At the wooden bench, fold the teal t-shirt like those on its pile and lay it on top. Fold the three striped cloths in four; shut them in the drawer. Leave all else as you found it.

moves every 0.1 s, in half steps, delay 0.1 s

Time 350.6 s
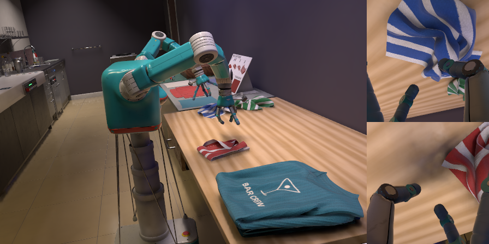C516 R540618624500600500410500457030t500478623i595500610m500521623r405500610e516527566 L528613753529594484479522595042t500528623i596500608m500472623r404500608e458525791

L490488531514534507500t500501500m500499500e488514510
L491492529515532506500m500499500e494512506
L492494528513532505500t500502500e494512506
L492496528512534507500t500501500m500499500e497512505
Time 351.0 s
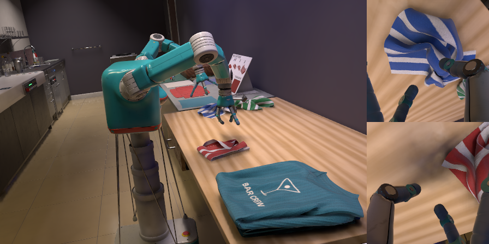C516 R540618624500600500410500457030t500478623i595500610m500521623r405500610e516527566 L526611759520597488503511599044t500529623i596500608m500471623r404500608e455529794

L489498526511534508500t500501500m500499500e503512504
L490500524511534510500m500499500
L491500522509534509500t500501500m500498500
L491502520510534507500
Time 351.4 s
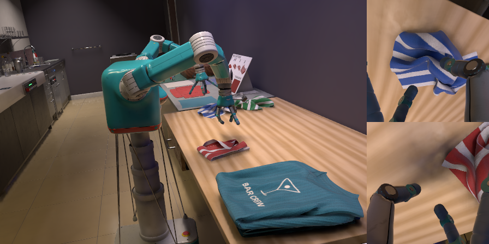C516 R540618624500600500410500457030t500478623i595500610m500521623r405500610e516527566 L524612765512599492524505597046t500530623i596500608m500470623r404500608e455531794

L491504518511532508500t500502500
L492504516510530507500t500501500
L493504514507526508500
L492504511506520506500
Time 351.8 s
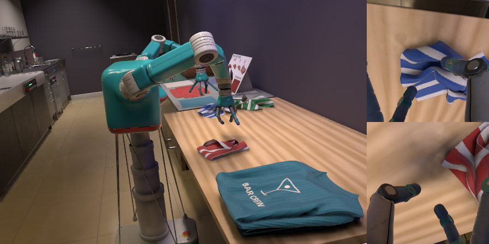C516 R540618624500600500410500457030t500478623i595500610m500521623r405500610e516527566 L522613769504600497547501588049t500531623i596500608m500469623r404500608e457531794

L494502506505514503500
L496500503
L499498502502502501500
hold
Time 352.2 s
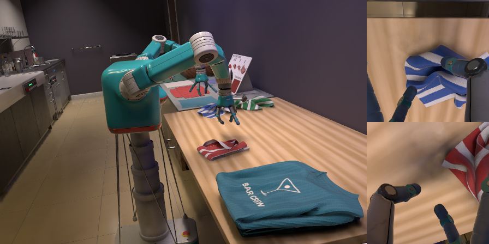C516 R540618624500600500410500457030t500478623i595500610m500521623r405500610e516527566 L521614770500600500557500582049t500531623i596500608m500469623r404500608e458531794

L498498499
hold
hold
L500498500
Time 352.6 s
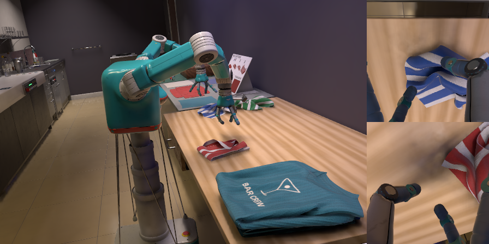C516 R540618624500600500410500457030t500478623i595500610m500521623r405500610e516527566 L521614770500600500557500582049t500531623i596500608m500469623r404500608e458531794

L505498503500500496500e498508504
L515500510501502489500e495510504
L527504517505504482500e495510504
L540504523507506474500
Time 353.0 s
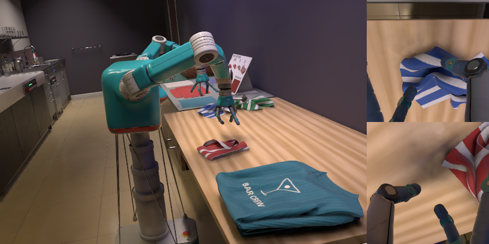C516 R540618624500600500410500457030t500478623i595500610m500521623r405500610e516527566 L523615772505600501558496582049t500531623i596500608m500469623r404500608e458532794

L549504528508508468500
L556500532511512463500
L564494534512516456500
L569488532514520453500e488520510
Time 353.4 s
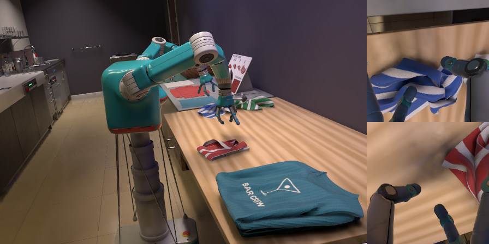C516 R540618624500600500410500457030t500478623i595500610m500521623r405500610e516527566 L536616778530595507560476576050t500531623i596500608m500469623r404500608e457534795

L566480528515526449500e485522510
L561474526515532449500e481518510
L555466516518538449500e482516509
L543464505519544451500e480514508
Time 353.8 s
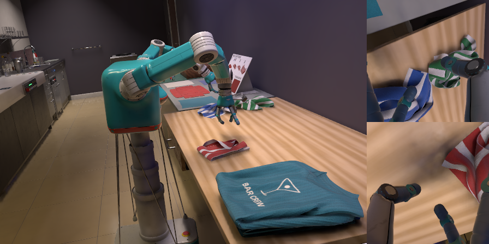C516 R540618624500600500410500457030t500478623i595500610m500521623r405500610e516527566 L551611784563577506561446558050t500531623i596500608m500469623r404500608e454538797

L527464496519548456500e477516508
L509470491521550459500e476512508
L489480487522552466500
L473490483524556476500
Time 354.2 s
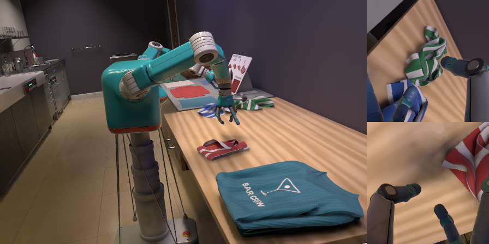C516 R540618624500600500410500457030t500478623i595500610m500521623r405500610e516527566 L556605783583554488555420525050t500531623i596500608m500469623r404500608e449541799

L458502480525558482500
L446510478524556488500e473506504
L436522480522554496500e473506504
L427530484521554502500
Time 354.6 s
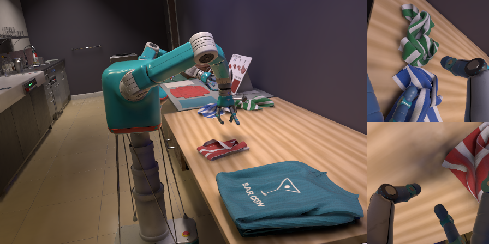C516 R540618624500600500410500457030t500478623i595500610m500521623r405500610e516527566 L547606778578550463549414488050t500531623i596500608m500469623r404500608e443542799

L424532489521550507500
L426532495519544510500
L429530501519540512500
L435528504516534513500
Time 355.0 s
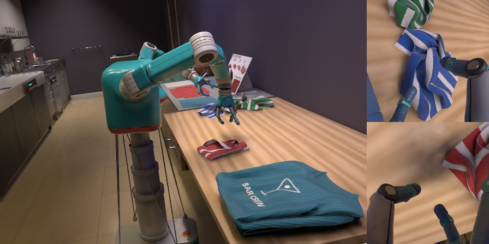C516 R540618624500600500410500457030t500478623i595500610m500521623r405500610e516527566 L530614775558561446544421458050t500531623i596500608m500469623r404500608e439541800

L444524504512526511500
L456518506509520509500
L470510505505514507500
L485502503503506504500
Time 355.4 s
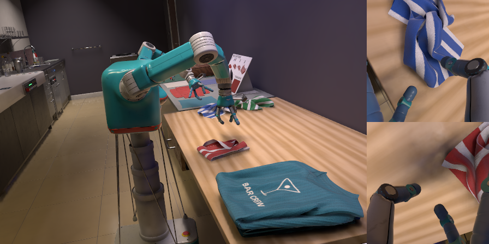C516 R540618624500600500410500457030t500478623i595500610m500521623r405500610e516527566 L519620776543570442541428444050t500531623i596500608m500469623r404500608e437540799

hold
hold
L500498500
hold
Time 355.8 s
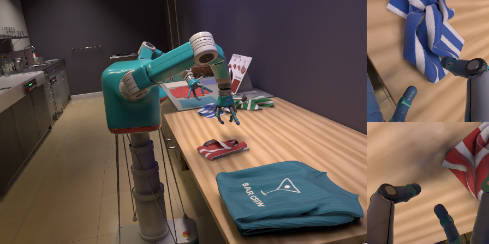C516 R540618624500600500410500457030t500478623i595500610m500521623r405500610e516527566 L517620777541571442541429443050t500531623i596500608m500469623r404500608e436540799

L500500500t500501500m500499500
L502506496
L504516493502500501500t500503500m500497500
L506526492
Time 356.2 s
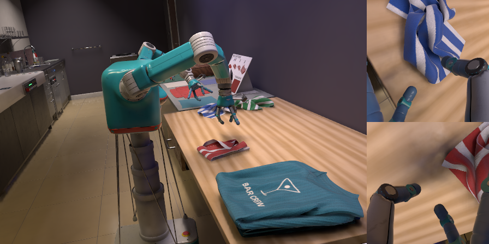C516 R540618624500600500410500457030t500478623i595500610m500521623r405500610e516527566 L518621776541571442541429442051t500532624i596500608m500468624r404500608e437540799

L507532490t500503500m500496500
L507534490
L506530489t500502500
L504522493
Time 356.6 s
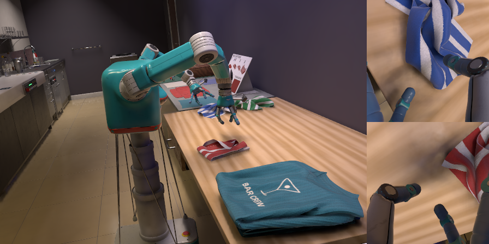C516 R540618624500600500410500457030t500478623i595500610m500521623r405500610e516527566 L520629774541571443541430442058t500535624i596500608m500464624r404500608e441544800

L503512495
hold
hold
hold
L497494496504500505500
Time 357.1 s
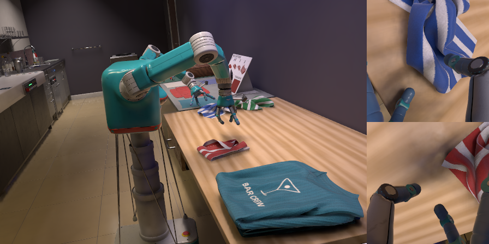C516 R540618624500600500410500457030t500478623i595500610m500521623r405500610e516527566 L520631773541571443541430442059t500536624i596500608m500464624r404500608e443546800

L499492493510500507500t500499500m500501500
L501492489517500511500
L501494485521500516500t500498499m500502499
L501494485523500517500t500499500
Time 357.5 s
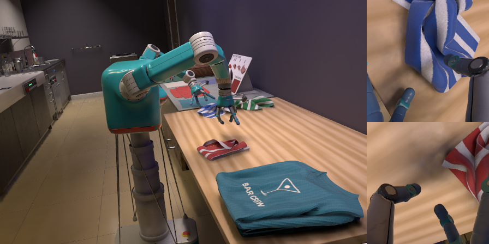C516 R540618624500600500410500457030t500478623i595500610m500521623r405500610e516527566 L521631772537577448545436437058t500536624i596500608m500464624r404500608e443544800

L501498485524500515500t500498500m500502500
L503506486522500514500t500499500m500501500
L503516486518500514500t500499500m500501500
L504522488513500509500
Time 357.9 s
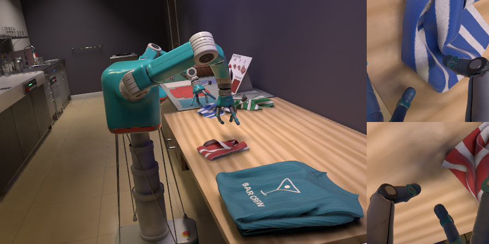C516 R540618624500600500410500457030t500478623i595500610m500521623r405500610e516527566 L521631769527588461551453428055t500534623i596500608m500466623r404500608e447544800

L505524491510500507500
L503518495509500505500
L500510496505500503500
hold
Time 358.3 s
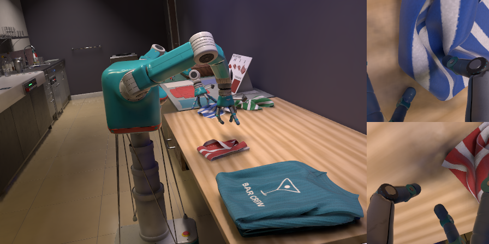C516 R540618624500600500410500457030t500478623i595500610m500521623r405500610e516527566 L522636767522592468553461425054t500534623i596500608m500466623r404500608e452546799

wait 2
Lt500498500i500500501m500503500
Lt500491498i498500502m500512497r502500501
Lt500497499i500500501m500504499r501500500
Lt500490497i497500503m500513496r502500501
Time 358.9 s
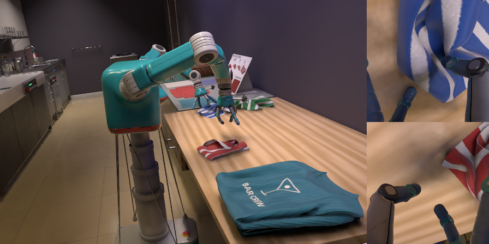C516 R540618624500600500410500457030t500478623i595500610m500521623r405500610e516527566 L522637767522593470554463424048t500531623i596500608m500470622r404500609e453546799

Lt500500501i500500499m500500501r498500499
Lt500494499i499500501m500508498r500500501
Lt500501501i502500498m500499502r499500499
Lt500502501i503500497m500495502
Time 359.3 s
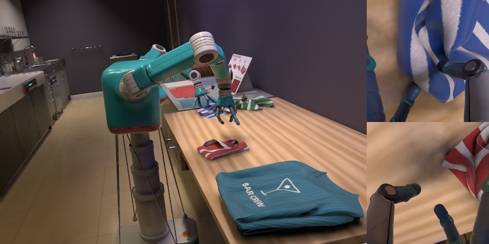C516 R540618624500600500410500457030t500478623i595500610m500521623r405500610e516527566 L522637767522593470554463424035t500525622i594500611m500477621r404500609e453546799

Lt500501501i502500498m500497502
Lt500496499i501500499m500506498r499500499
Lt500496501i502500498m500504501r497500497
Lt500497499m500505499r497500497
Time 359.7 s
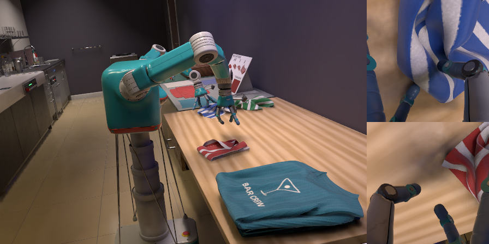C516 R540618624500600500410500457030t500478623i595500610m500521623r405500610e516527566 L522637767522593470554463424035t500525622i594500611m500476622r407500612e453546799

Lt500488495i500500499m500517493r499500499
Lt500497499i502500498m500505499r497500497
Lt500489496i501500499m500515493r498500498
Lt500484491i499500500m500521486r501500500
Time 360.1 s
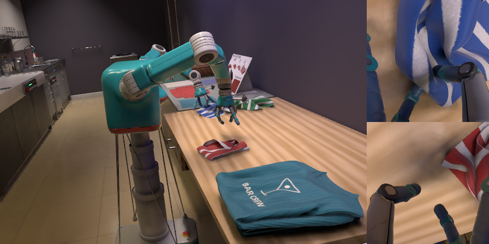C516 R540618624500600500410500457030t500478623i595500610m500521623r405500610e516527566 L522637767522593470554463424017t500517620i592500612m500487619r408500612e453546799

Lt500478485i497500502m500528477r503500502
Lt500484490i496500503m500520485r503500503
Lt500484490i497500502m500521484r502500502
Lt500483489m500521483r501500501
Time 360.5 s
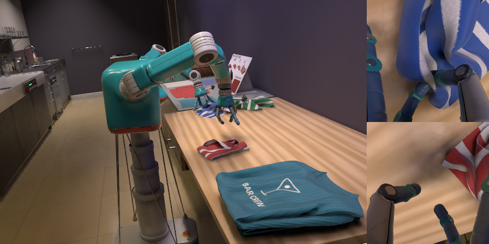C516 R540618624500600500410500457030t500478623i595500610m500521623r405500610e516527566 L522637767522593470554463424000t500508617i587500616m500496615r413500616e453546799

Lt500481487m500523481
Lt500479486i501500499m500524480
Lm500525479r501500501
Lt500478484m500526478
Lt500477483m500527477
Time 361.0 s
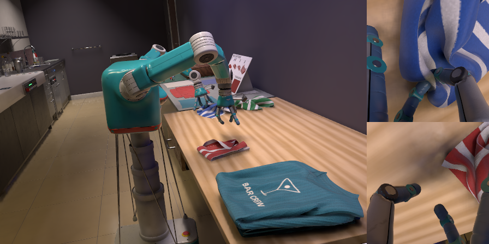C516 R540618624500600500410500457030t500478623i595500610m500521623r405500610e516527566 L522637767522593470554463424000t500508620i581500620m500497617r415500617e453546799

Lm500528475
Lt500477482
Lt500477481
hold
hold
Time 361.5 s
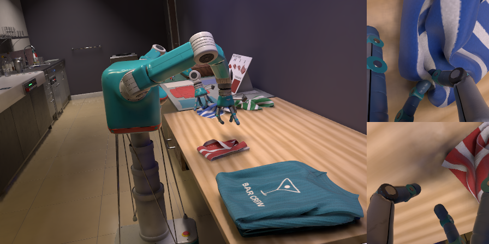C516 R540618624500600500410500457030t500478623i595500610m500521623r405500610e516527566 L522637767522593470554463424000t500508621i581500620m500497618r416500618e453546799

hold
R498492499 L500492500
R498480499e501500489 L500482500e497490501
R500466500e502494483 L498466499e494482503
R500454500e501484485 L497454501e491474504
